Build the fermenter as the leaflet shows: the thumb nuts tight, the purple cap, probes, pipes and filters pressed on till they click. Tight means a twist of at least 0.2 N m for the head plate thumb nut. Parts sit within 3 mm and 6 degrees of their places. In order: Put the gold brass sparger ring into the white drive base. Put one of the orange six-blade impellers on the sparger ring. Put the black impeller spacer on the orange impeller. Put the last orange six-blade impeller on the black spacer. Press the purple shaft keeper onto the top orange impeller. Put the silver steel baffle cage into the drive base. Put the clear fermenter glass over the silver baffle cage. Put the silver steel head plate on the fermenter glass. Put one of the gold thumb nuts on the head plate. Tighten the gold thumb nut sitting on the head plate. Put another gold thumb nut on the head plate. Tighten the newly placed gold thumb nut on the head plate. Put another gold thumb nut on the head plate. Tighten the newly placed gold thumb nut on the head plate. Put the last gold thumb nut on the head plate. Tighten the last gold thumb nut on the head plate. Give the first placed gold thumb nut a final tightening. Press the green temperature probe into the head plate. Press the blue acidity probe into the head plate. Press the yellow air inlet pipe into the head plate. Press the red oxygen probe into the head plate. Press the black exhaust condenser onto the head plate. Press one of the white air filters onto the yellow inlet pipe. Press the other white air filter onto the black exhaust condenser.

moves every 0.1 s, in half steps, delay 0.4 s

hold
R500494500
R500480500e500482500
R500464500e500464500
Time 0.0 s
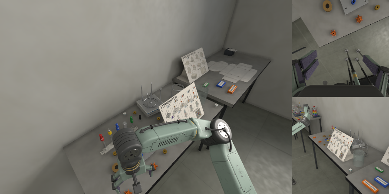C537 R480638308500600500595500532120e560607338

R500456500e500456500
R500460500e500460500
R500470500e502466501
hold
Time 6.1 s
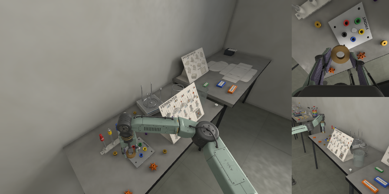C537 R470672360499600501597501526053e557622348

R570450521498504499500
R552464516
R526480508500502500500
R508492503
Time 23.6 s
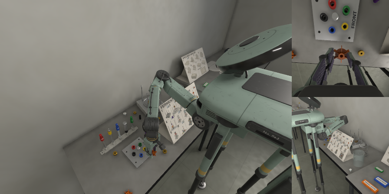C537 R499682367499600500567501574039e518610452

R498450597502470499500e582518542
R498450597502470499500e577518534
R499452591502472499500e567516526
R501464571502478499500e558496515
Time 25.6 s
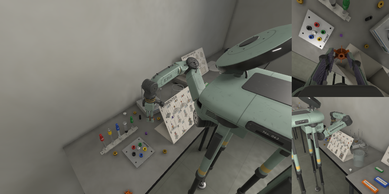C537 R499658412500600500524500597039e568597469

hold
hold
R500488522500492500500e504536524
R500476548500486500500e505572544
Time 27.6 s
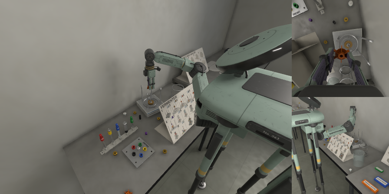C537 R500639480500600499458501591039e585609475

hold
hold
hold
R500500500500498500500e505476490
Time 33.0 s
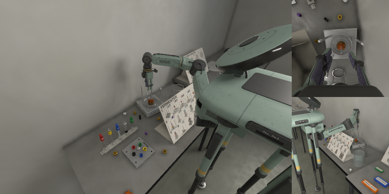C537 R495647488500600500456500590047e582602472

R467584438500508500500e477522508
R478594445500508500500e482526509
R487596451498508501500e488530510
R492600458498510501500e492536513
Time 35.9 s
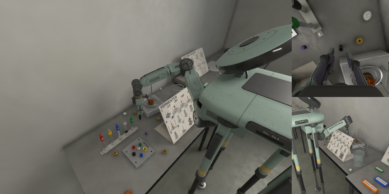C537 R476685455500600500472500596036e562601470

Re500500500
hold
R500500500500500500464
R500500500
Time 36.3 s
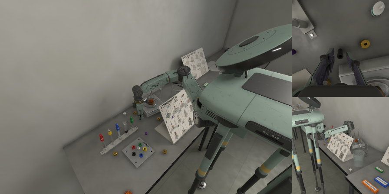C537 R476698455500600500472500596036e562616476

hold
hold
hold
hold
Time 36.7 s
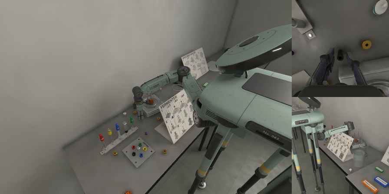C537 R476699455500600500472500596034e561616476

hold
hold
hold
hold
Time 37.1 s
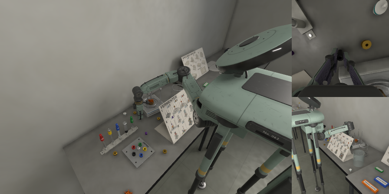C537 R476699455500600500472500596016e561616476

R500488500
R500472500
R500440500
R500412500e516486499
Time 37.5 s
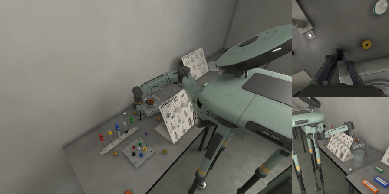C537 R476699455500600500472500596015e561616476

R501392502e516488499
R499392503e509494499
R502388506e504484495
R505390511e505470490
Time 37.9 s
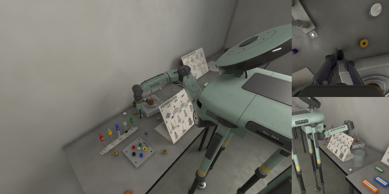C537 R476693455500600500472500596015e563614475

R511394524500498500500e511462488
R518400538500496500500e518464488
R526416559500494500500e526476493
R536436574500490500500e531486496
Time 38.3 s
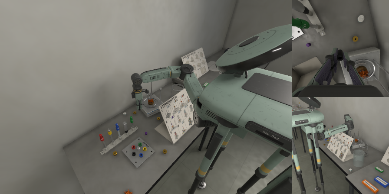C537 R476670456500600500472500596015e565611475

R548450588500488500500e538494499
R554464591500484500500e542500502
R559478588502482499500e544504502
R563488578502480499500e545510504
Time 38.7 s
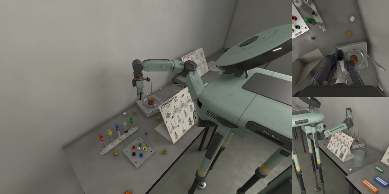C537 R480649464499600500469500595015e569604473

R556496561502482499500e542500499
R541500540502486499500e531496496
R520502520e515496497
R506502506500498500500
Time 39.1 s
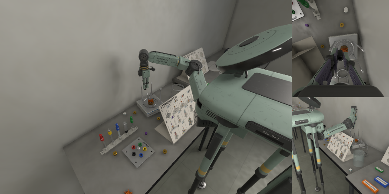C537 R491640483499600499459500591015e578604473

hold
hold
R498530501
R498564501
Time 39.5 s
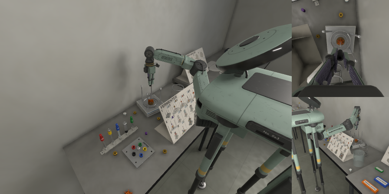C537 R500640492500600500450500586015e585604473

R500580500e512534511
R500576500e513530508
R499556498e507524507
R500538500
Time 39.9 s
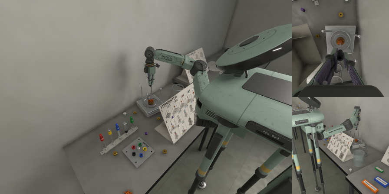C537 R500642492500600500450500586015e585605473

R500518500
R500506500
hold
hold
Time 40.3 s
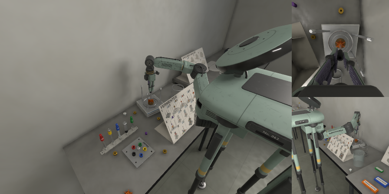C537 R500657492500600500450500586015e588612475

R500526500
R500554500
R500570500e507530507
R500566500e504526507
R500550500e503522505
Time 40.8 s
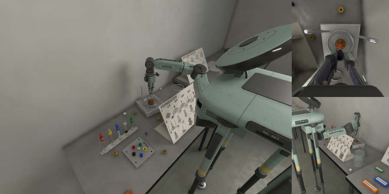C537 R500660492500600500450500586015e588614476

R500532500
R502516499
hold
hold
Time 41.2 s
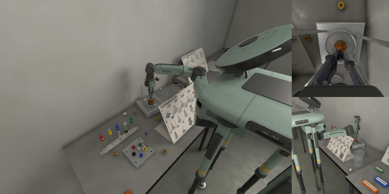C537 R500673492500600500450500586015e589619477

R500500500500500500515
hold
hold
hold
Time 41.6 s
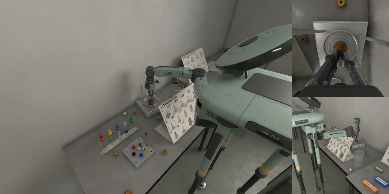C537 R500677492500600500450500586015e590622478

R500496500
R500474500
R499448498
R500420493e493458490
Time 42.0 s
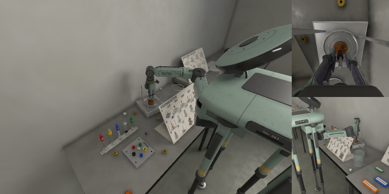C537 R500677492500600500450500586030e590622478

R501400487500500500532e493446485
R503394472e495446484
R501402454e496450483
R496422428499502498500e494454483
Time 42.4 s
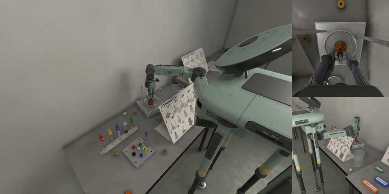C537 R500672492500600500450500586030e589620477

R492440407e492460484
R488460393500502500500e489466486
R484474387500502500500e482468488
R481484386
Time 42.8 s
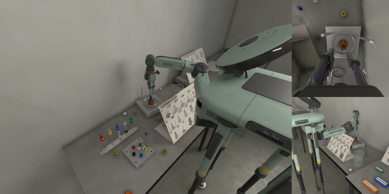C537 R501650486499600500450500586041e589608474

R479486387497502499500e459498503
R478488385e452500503
R478492385e442502502
R479492387500502500500e433502500
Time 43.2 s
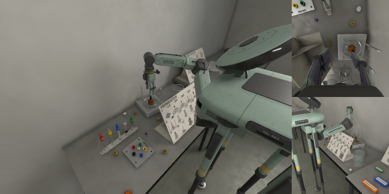C537 R498640465500600501451499587062e586600471

R479494387e431494493
R477494388e420500490
R478496385497502499500e414500485
R476500387e406506480
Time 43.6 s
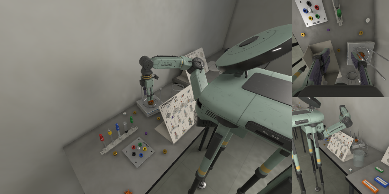C537 R494638440500600500452500588062e576599470

R476502387e406502473
R476508389e401510469
R477514388498502501500e405502457
R477520391e406508451
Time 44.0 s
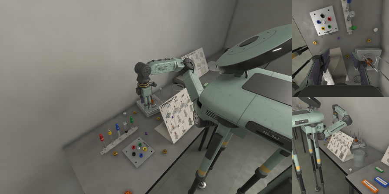C537 R489636416500600501453499588062e559598468

R476526389498502501500e405516445
R475534392e411516441
R476540397e411528436
R475544395498502501500e415528431
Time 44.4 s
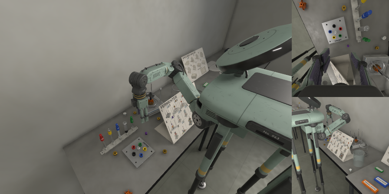C537 R484638392500600501454499589062e538598461

R474552398
R474556405498502501500
R475562407
R474566409
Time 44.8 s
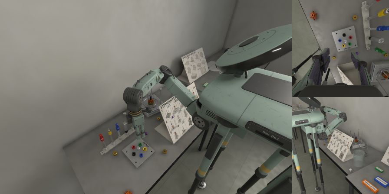C537 R479644369500600501455499589062e519602447

R474572412498502501500e453526428
R474576416e459528429
R477580420e462532427
R475582425e466540429
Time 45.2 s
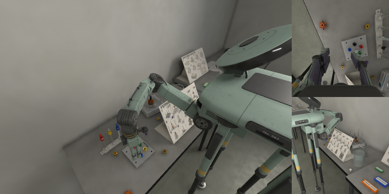C537 R474656347500600501456500590062e504606431

R475584428498502501500e471544433
R479572442e477540443
R484558458e484532458
R490532478
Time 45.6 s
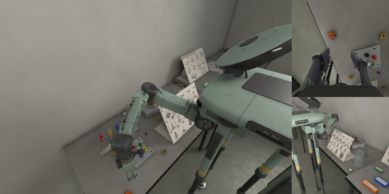C537 R469672329501600501457500590062e495612415

hold
hold
R499500503
hold
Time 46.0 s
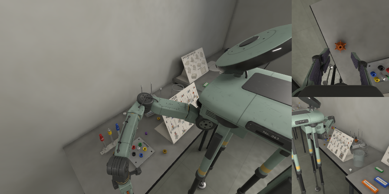C537 R465687316501600501458500591062e489621402

hold
R498526501
R499552503
R501560502
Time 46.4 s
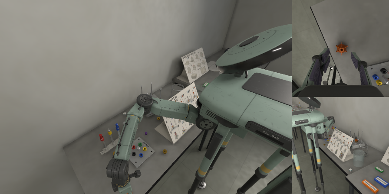C537 R465689315500600500458500591062e489621402

R501550502e496520498
R500528500
hold
R500500500
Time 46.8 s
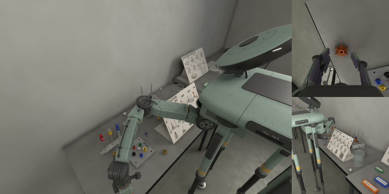C537 R465696315500600500458500591062e489624402

R500500500500502500463
hold
hold
hold
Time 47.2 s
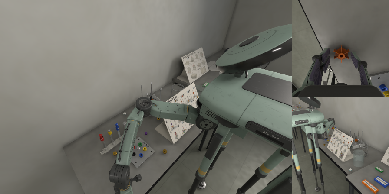C537 R465701315500600500458500591062e488627402

hold
hold
hold
hold
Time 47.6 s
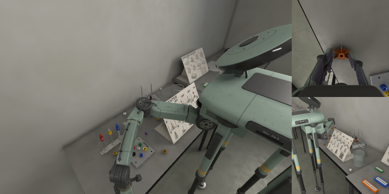C537 R465701315500600500459500591042e488627402

hold
hold
hold
hold
